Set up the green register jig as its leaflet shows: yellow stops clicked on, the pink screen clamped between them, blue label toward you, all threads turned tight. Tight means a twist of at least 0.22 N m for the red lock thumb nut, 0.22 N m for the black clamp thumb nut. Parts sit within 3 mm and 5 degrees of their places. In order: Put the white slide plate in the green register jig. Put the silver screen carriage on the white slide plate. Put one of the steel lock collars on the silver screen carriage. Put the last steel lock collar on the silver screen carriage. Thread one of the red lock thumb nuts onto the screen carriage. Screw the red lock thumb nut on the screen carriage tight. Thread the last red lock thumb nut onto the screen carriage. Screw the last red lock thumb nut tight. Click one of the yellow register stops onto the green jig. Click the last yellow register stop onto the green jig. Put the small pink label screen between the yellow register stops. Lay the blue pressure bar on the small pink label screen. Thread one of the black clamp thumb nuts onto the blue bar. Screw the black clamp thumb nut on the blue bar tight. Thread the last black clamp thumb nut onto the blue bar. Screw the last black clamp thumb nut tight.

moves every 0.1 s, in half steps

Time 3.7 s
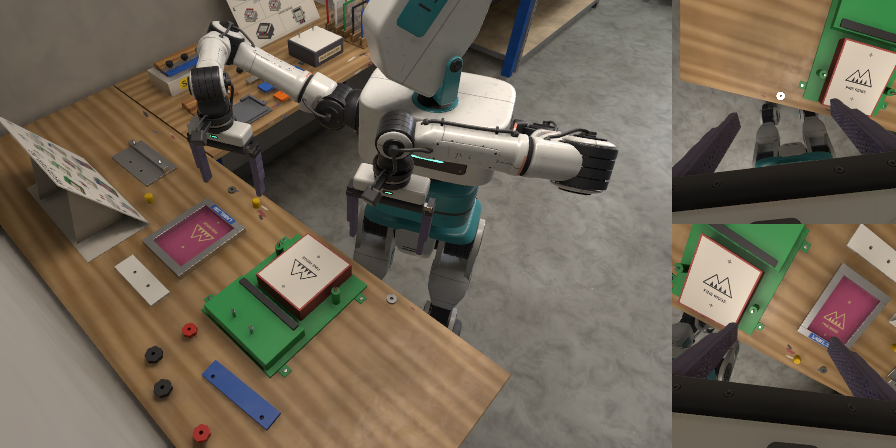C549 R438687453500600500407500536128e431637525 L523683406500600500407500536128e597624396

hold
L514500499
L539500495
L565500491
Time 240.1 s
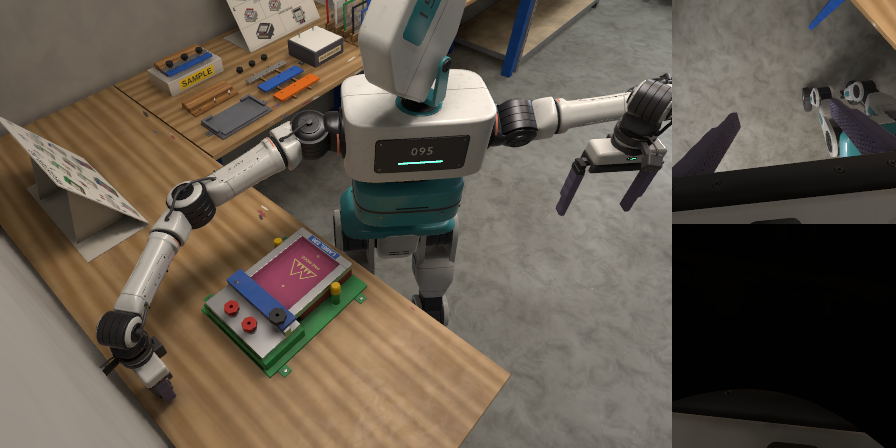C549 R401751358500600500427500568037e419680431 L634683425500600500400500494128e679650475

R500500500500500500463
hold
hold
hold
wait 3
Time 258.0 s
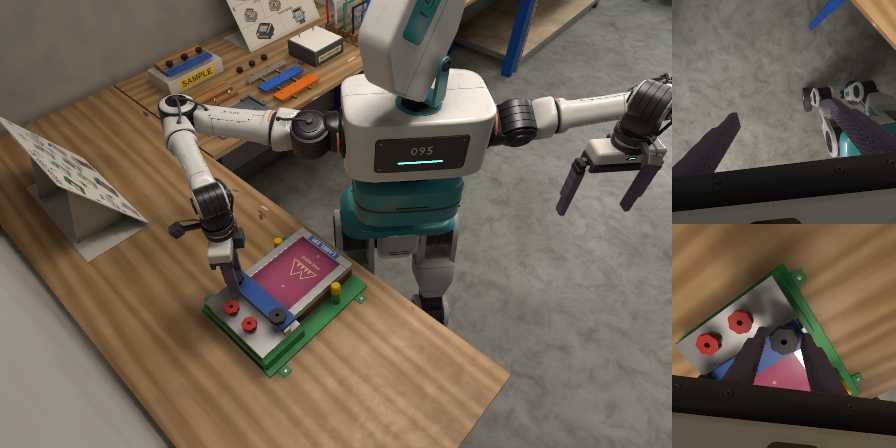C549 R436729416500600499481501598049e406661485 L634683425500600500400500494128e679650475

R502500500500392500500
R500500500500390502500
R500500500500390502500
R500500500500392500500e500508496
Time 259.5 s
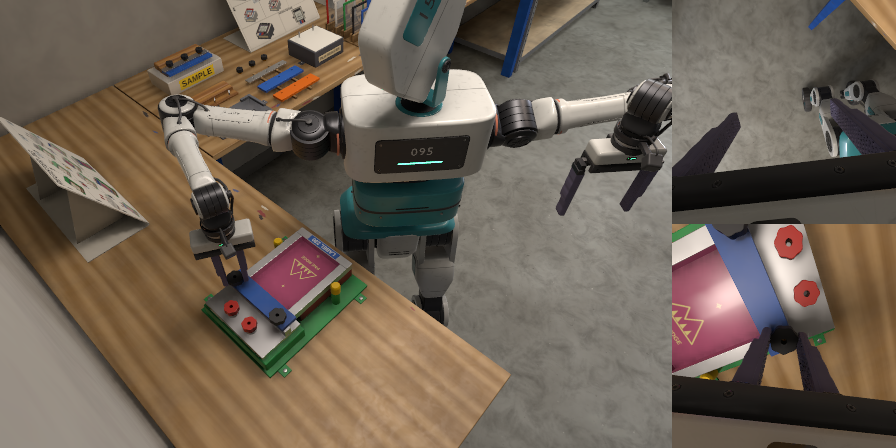C549 R437729416500600500404500473037e406661485 L634683425500600500400500494128e679650475

R500500500500546500500
R500500500500592500500
R500500500500608500500e500502496
R500500500500610500500
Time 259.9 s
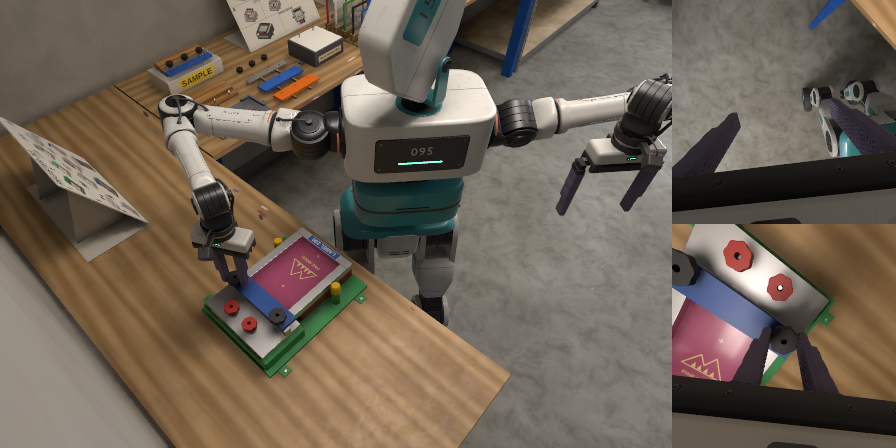C549 R437729416500600500407500538037e406661485 L634683425500600500400500494128e679650475

R500500500500610498500
R500500500500610498500
R500500500500610500500e500502498
R500500500500608498500
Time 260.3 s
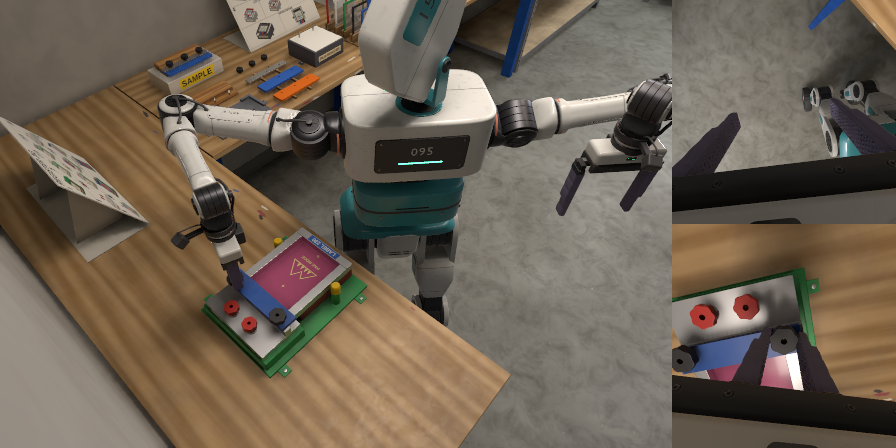C549 R436729416500600500466500594037e406660485 L634683425500600500400500494128e679650475

R500500500500608498500
R500500500500610500500
R500500498500610500500e498504502
R500500498500610500500
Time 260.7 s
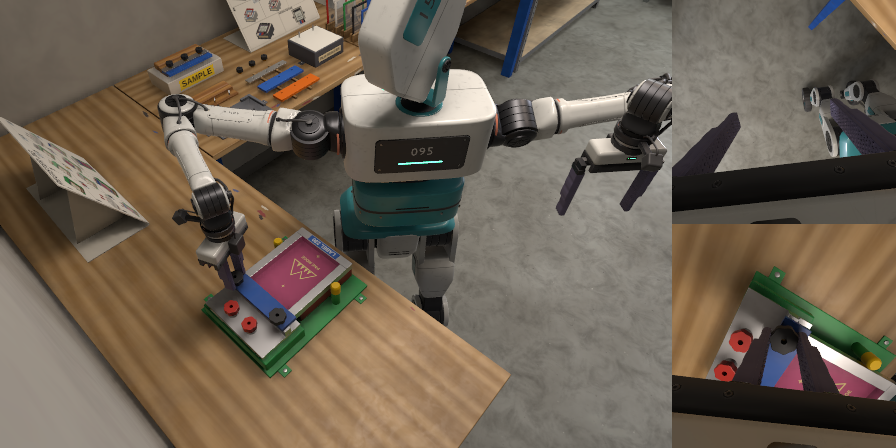C549 R436729416500600500547500588037e406660485 L634683425500600500400500494128e679650475

R500500498500610500500
R500500498498610500500
R500500498498610498500
R500500498498608498500e502502500
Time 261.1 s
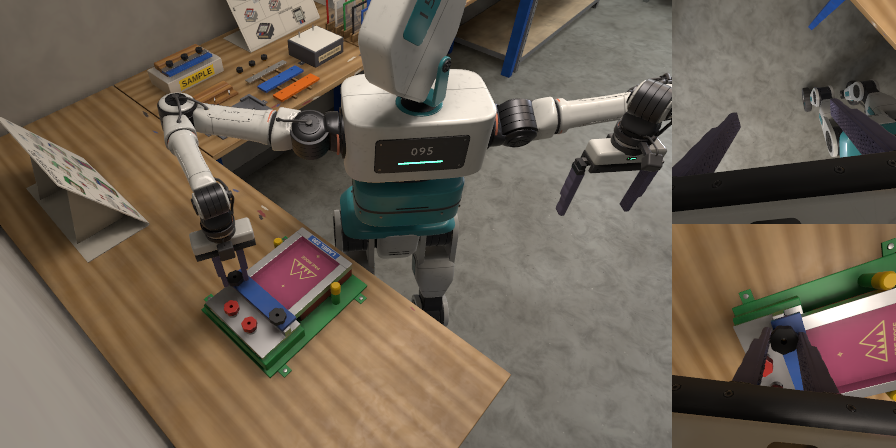C549 R437729416500600500597500524037e406660485 L634683425500600500400500494128e679650475

R500500498500608500500
R500500498500610498500
R500500498498610498500
R500500498498610500500
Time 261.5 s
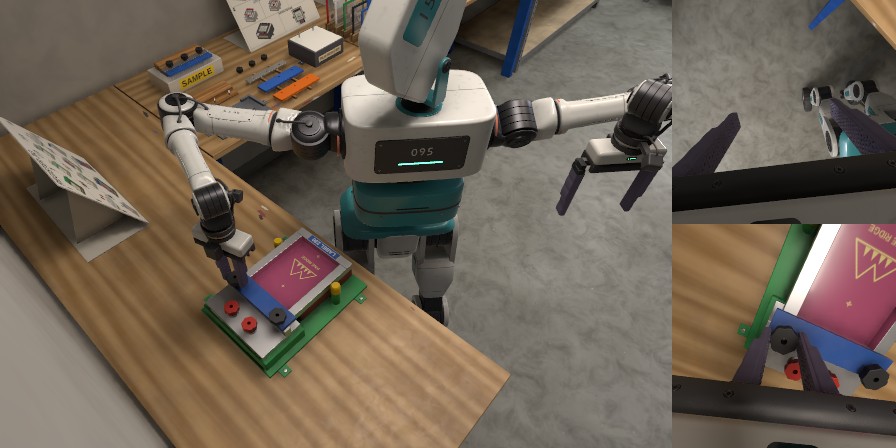C549 R437729416500600500583500445037e406659485 L634683425500600500400500494128e679650475

R500500498498610500500e500502500
R500500498498610500500
R500500498498608500500
R500500498498608500500
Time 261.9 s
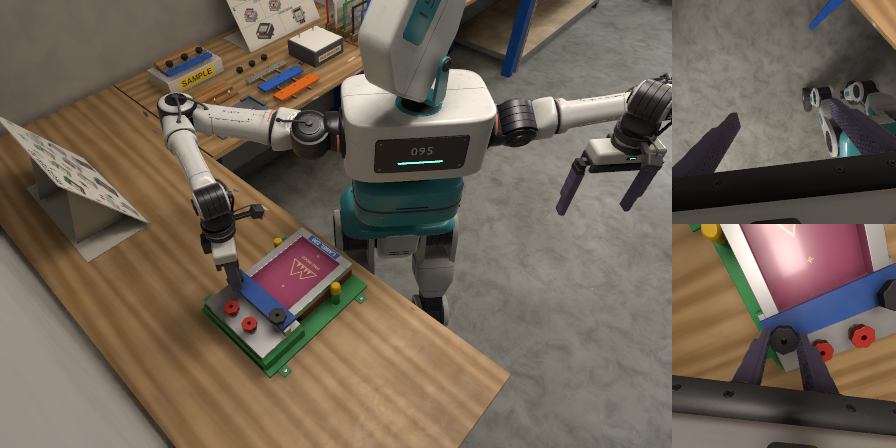C549 R437729416500600500515500401037e406659484 L634683425500600500400500494128e679650475

R500500498498610500500e500502504
R500500498498610500500
R500500498498610500500
R500500500498602500512
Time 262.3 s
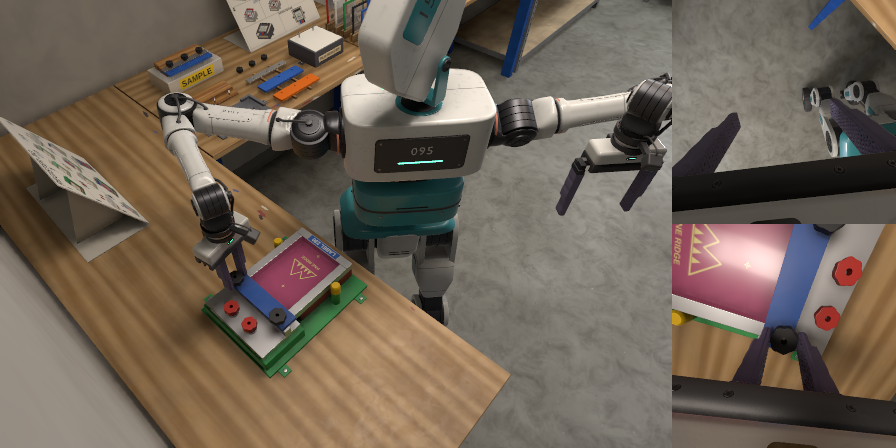C549 R437729416500600500437500422037e406659484 L634683425500600500400500494128e679650475

R500500500498566500500
R500500500498526500500
hold
hold
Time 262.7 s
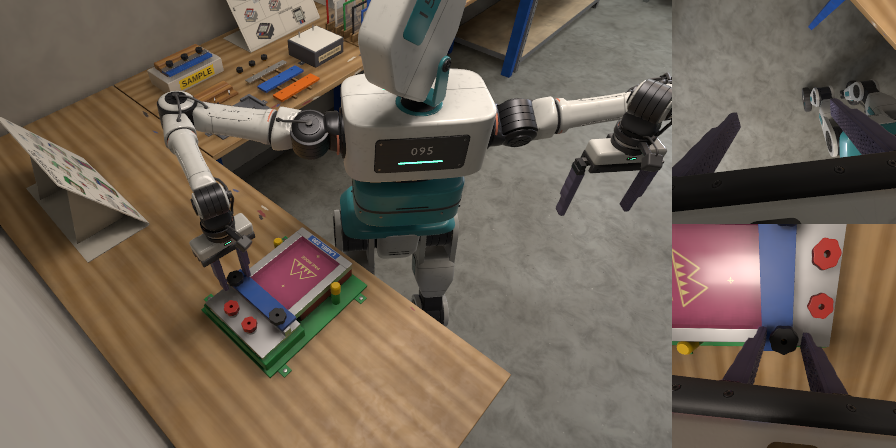C549 R437729416500600500423500437049e407659485 L634683425500600500400500494128e679650475

hold
hold
hold
R500500500500454500500
R500500500500408500500e500508496
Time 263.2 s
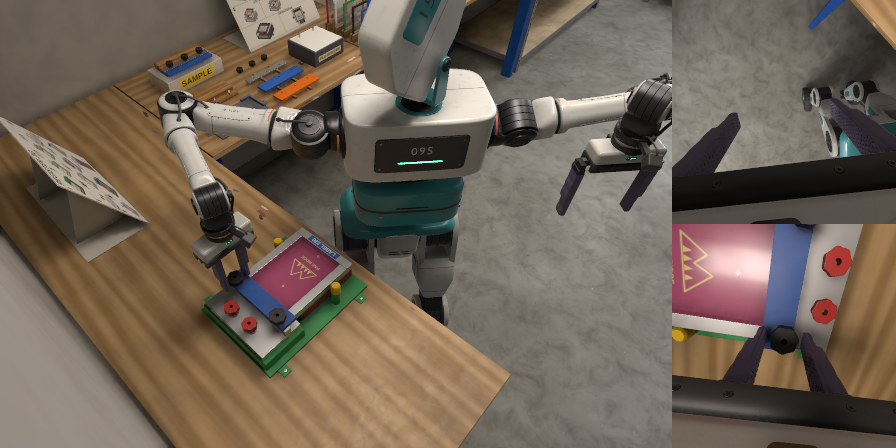C549 R437729416500600499440500420049e407658485 L634683425500600500400500494128e679650475

R500500500500392502500
R500500500500390502500
R500500500500390500500
R500500500500392500500
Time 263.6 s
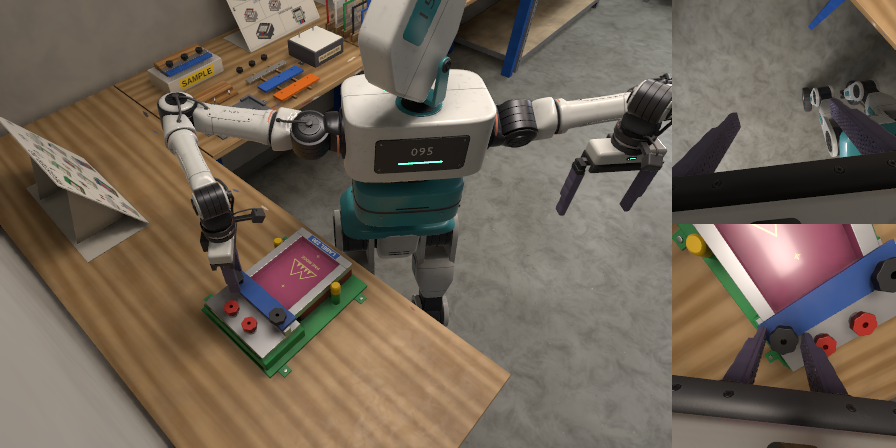C549 R437729416500600500519500402049e406659485 L634683425500600500400500494128e679650475

R498500500500392500500
R500500500500390500500e498508502
R500500500500390500500
R500500500498390502500
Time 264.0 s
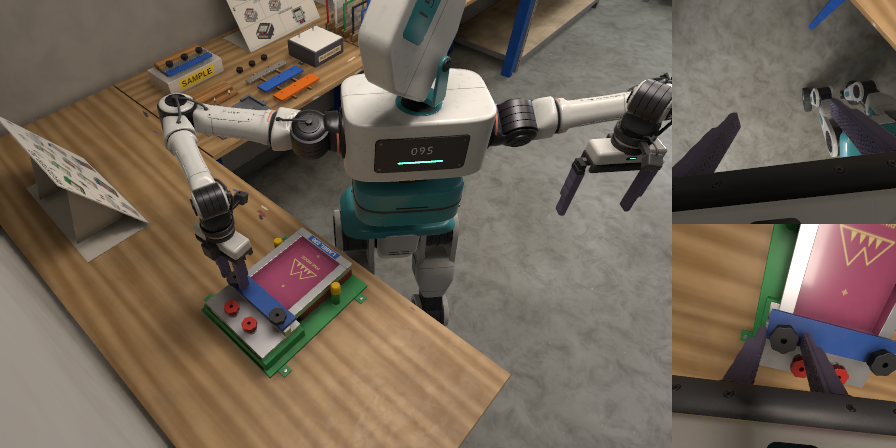C549 R436729416500600500586500448049e406660485 L634683425500600500400500494128e679650475

R500502500500390502500
R500500500500392500500
R500500500500392500500
R500500500500390500500e500504498
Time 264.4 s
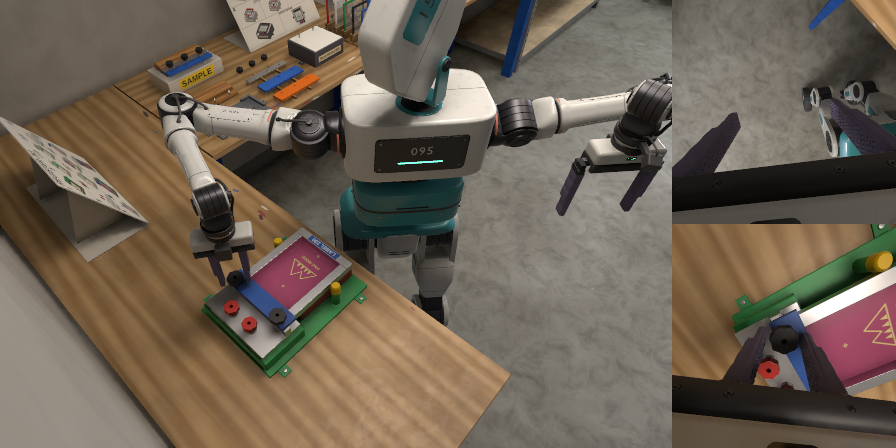C549 R437729416500600500596500529049e406659485 L634683425500600500400500494128e679650475

R500500500500390500500
R500500500500392500500
R500500500500392500500e500504498
R500500500500390500500
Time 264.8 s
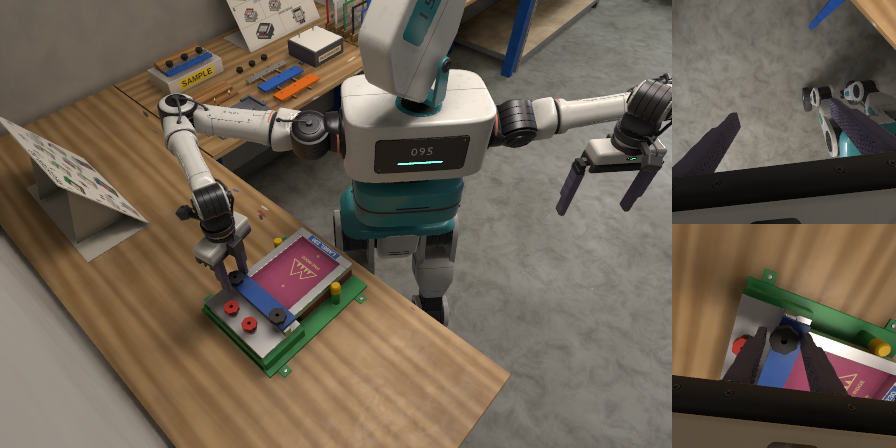C549 R437729416500600500543500590049e406660485 L634683425500600500400500494128e679650475

R500500500500390500500
R500500500500392500500
R500500500500392500500e498506502
R500500500500390500500
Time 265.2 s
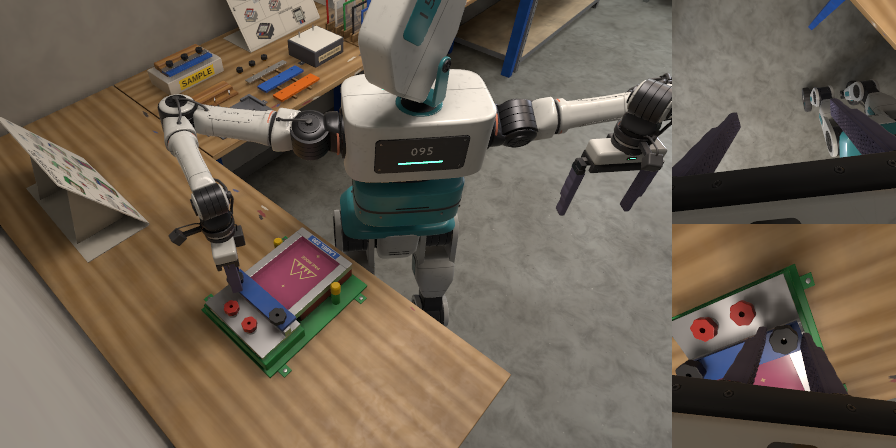C549 R437729416501600500462500593049e406661485 L634683425500600500400500494128e679650475

R500500498498390502500
R500500500500390502500
R500500500500390500500
R500500500500392500500e500506500
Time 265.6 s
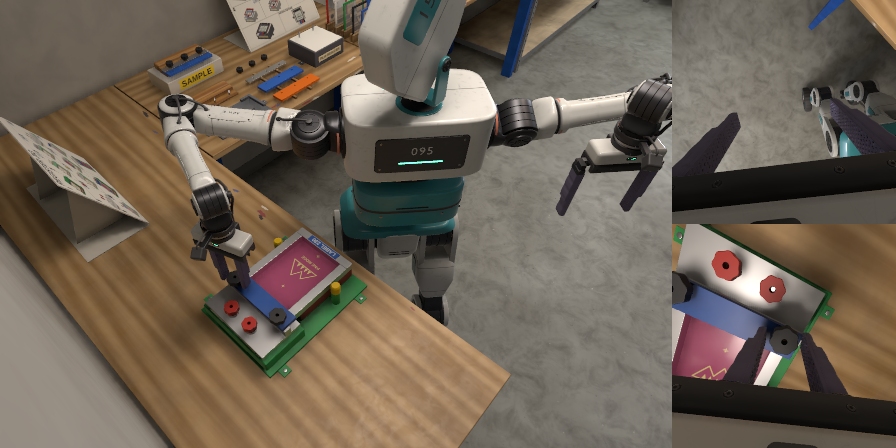C549 R437729416501600499406501533049e406660485 L634683425500600500400500494128e679650475

R500500500500392502500
R500500500500398502460
R500500500500434500460
R500500500500474500460
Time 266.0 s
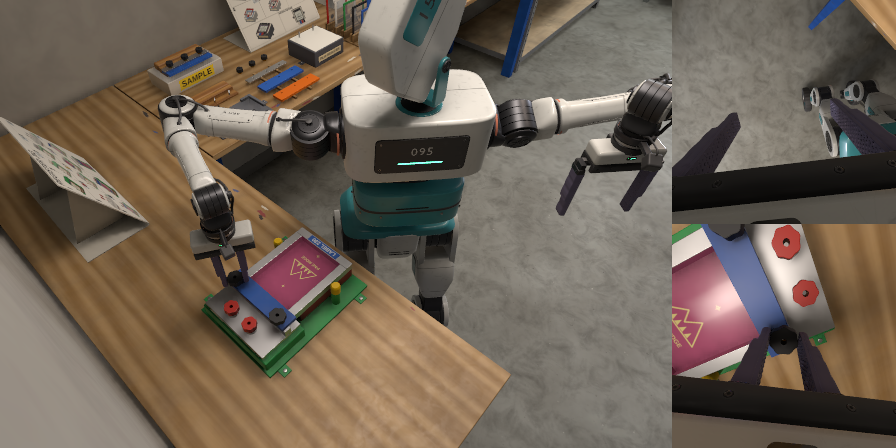C549 R437729416500600499403500474037e406661485 L634683425500600500400500494128e679650475

R500500500500494500462
hold
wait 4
R500500500500548500500
R500500500500594500500
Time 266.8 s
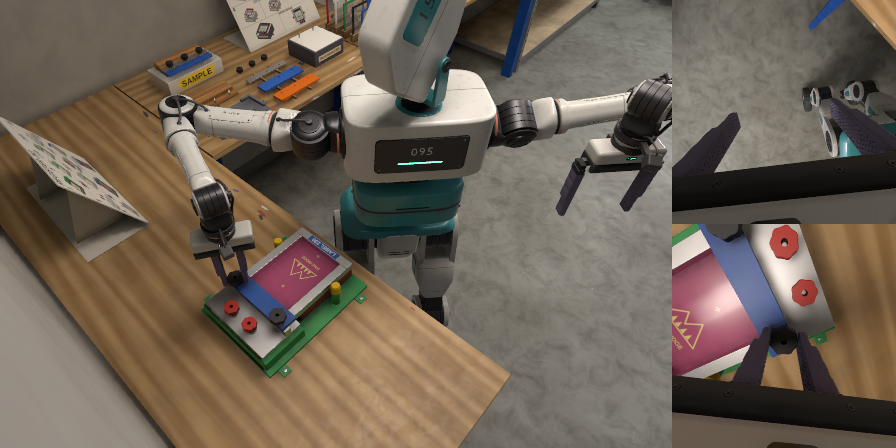C549 R437729416500600499401500487036e406661485 L634683425500600500400500494128e679650475

R500500500500608500500e500502498
R500500500500608500500
R500500500500610498500
R500500500500610498500
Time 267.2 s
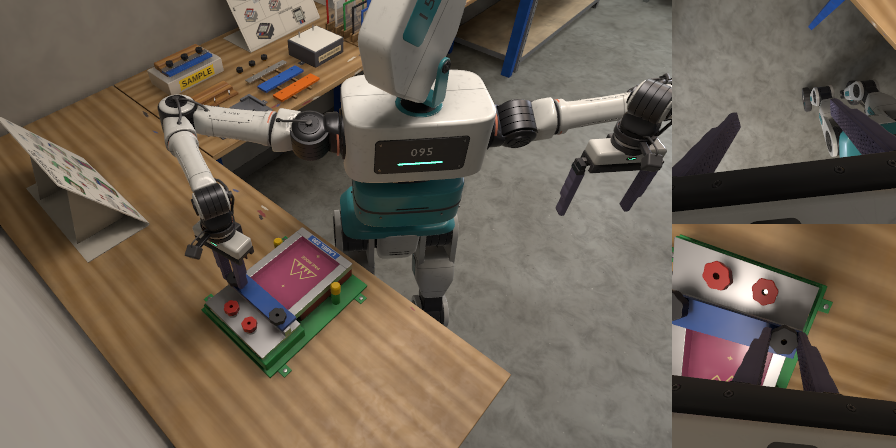C549 R436729416500600500424500564036e406661485 L634683425500600500400500494128e679650475

R502500500500610498500e500500498
R502500500500610498500
R502500500500608498500
R502500500498608498500e502502500
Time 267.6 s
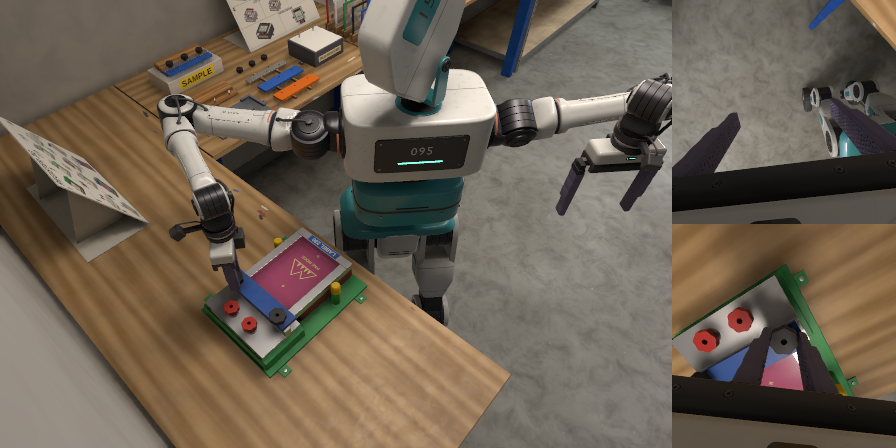C549 R436729416500600500496500600036e406660485 L634683425500600500400500494128e679650475

R502500498498610498500
R502500498498610498500
R502500498498610498500
R502500498498610500500
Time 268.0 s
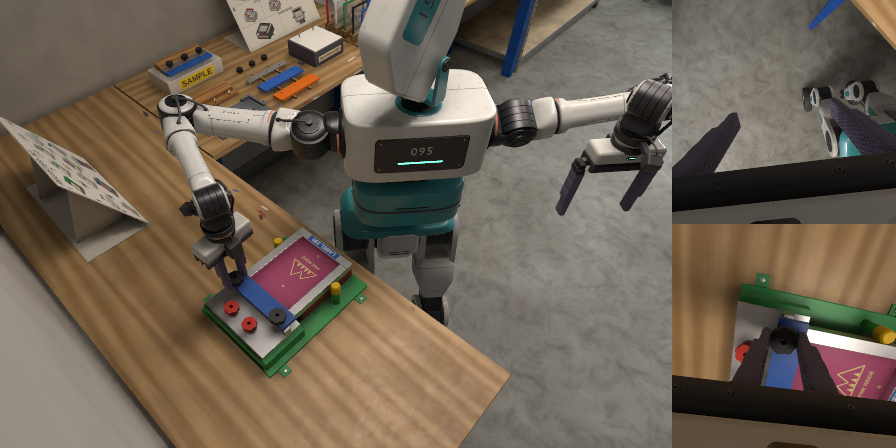C549 R436729416500600500572500570036e406660485 L634683425500600500400500494128e679650475

R500500498498610500500e500504504
R500500498498608500500
R500500498498608500500
R500500498498610500500
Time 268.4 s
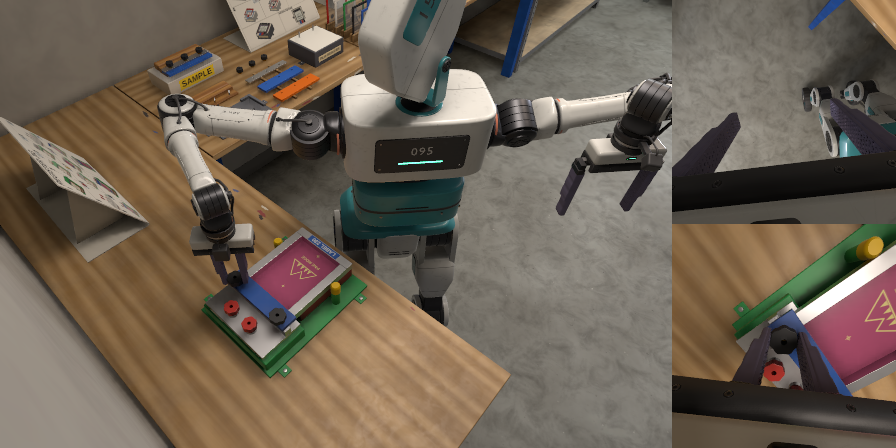C549 R437729416500600500600500494036e406660485 L634683425500600500400500494128e679650475

R500500498498610500500
R500500498500610500500
R500500498500610500500e498504502
R500500498500610500500
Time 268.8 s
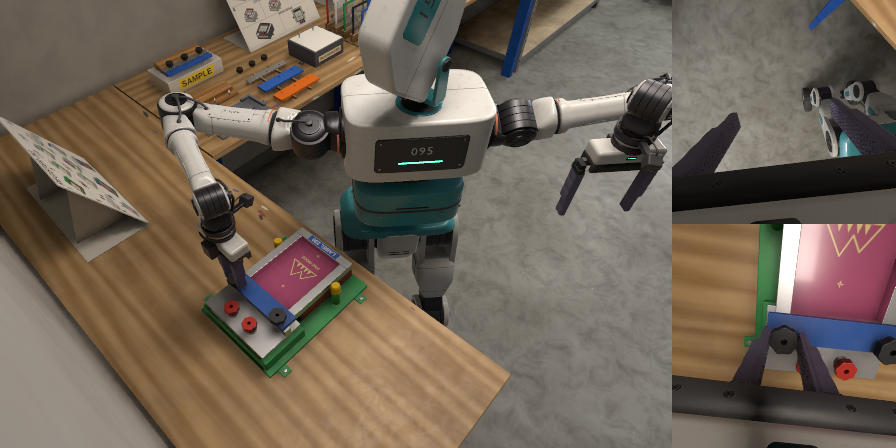C549 R437729416500600500562500422036e406660485 L634683425500600500400500494128e679650475

R498500498500610500500
R498500498500610500500
R498500498500610500500
R498500498498608500500
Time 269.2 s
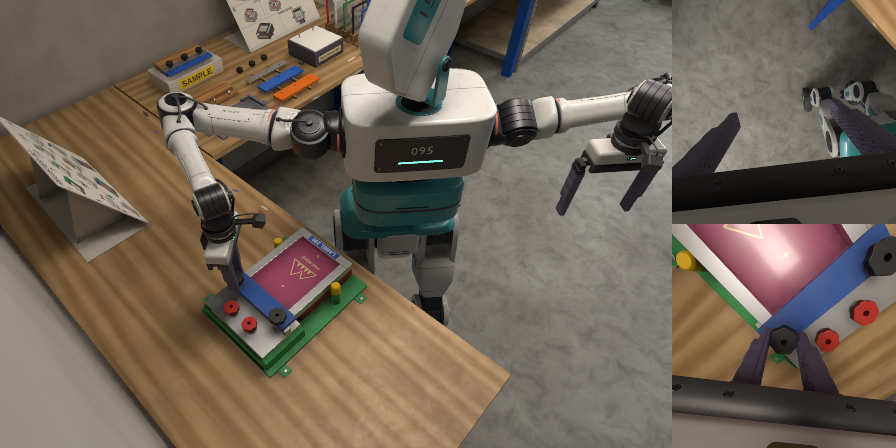C549 R437729416500600500483500401036e406659484 L634683425500600500400500494128e679650475

R498500500498608500500e502502502
R498500500498602500512
R498500500498566500500
R500500500498526500500
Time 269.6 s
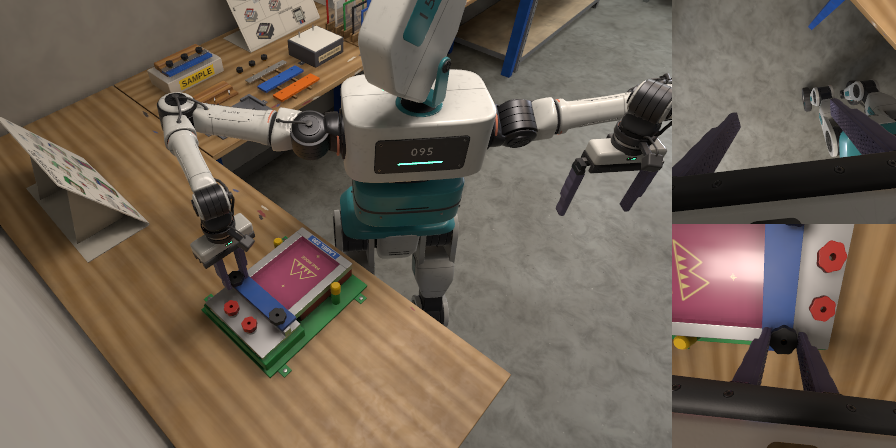C549 R437729416500600500425500434036e406659485 L634683425500600500400500494128e679650475

hold
R500500500500500500500
hold
hold
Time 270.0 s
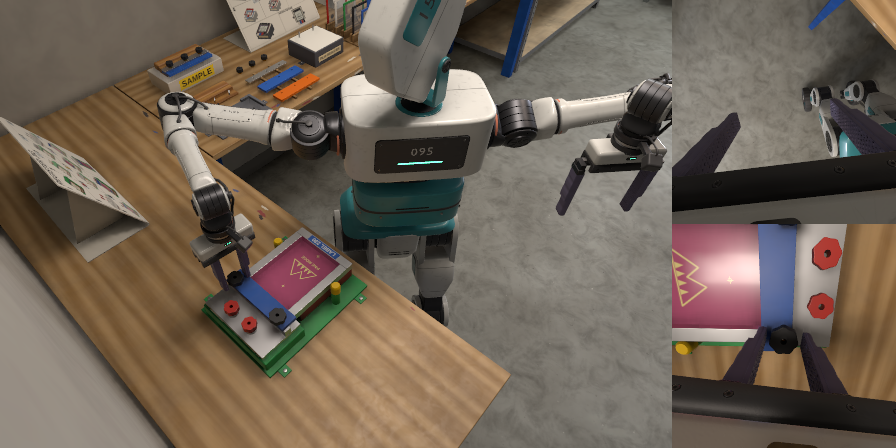C549 R437729416500600500423500437048e406659485 L634683425500600500400500494128e679650475

hold
hold
R500500500500458500500
R500500500500416500500
R500500500500404500500
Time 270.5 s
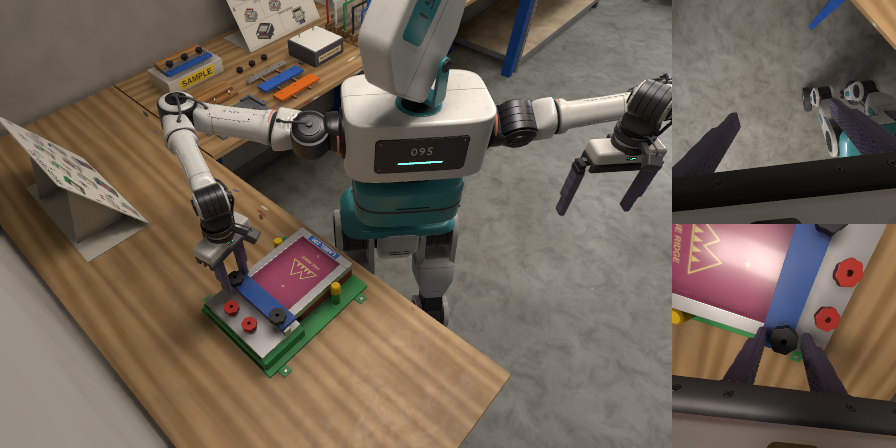C549 R437729416500600500454500411048e407659485 L634683425500600500400500494128e679650475

R500500500500402500500e498506504
R500500500500402500500
R500500500500402500500
R500500500500400500500
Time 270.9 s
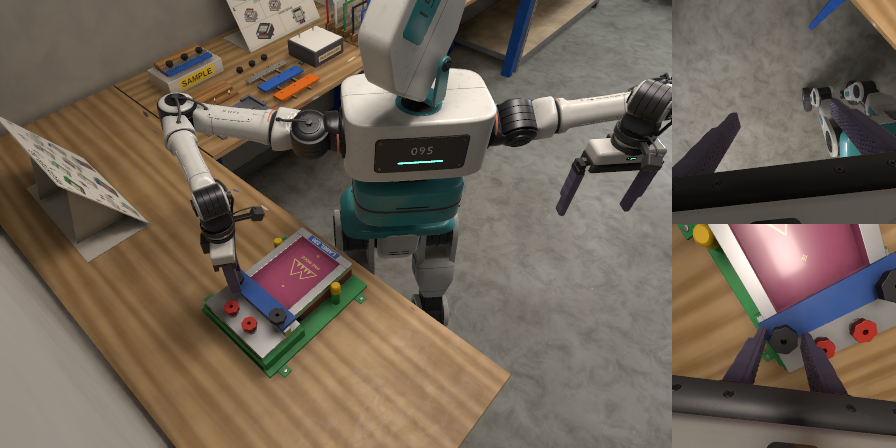C549 R437729416500600500527500404048e406659485 L634683425500600500400500494128e679650475

R500500500498400500500
R500500500498402502500
R500500500500402502500e498508502
R500500500500402500500
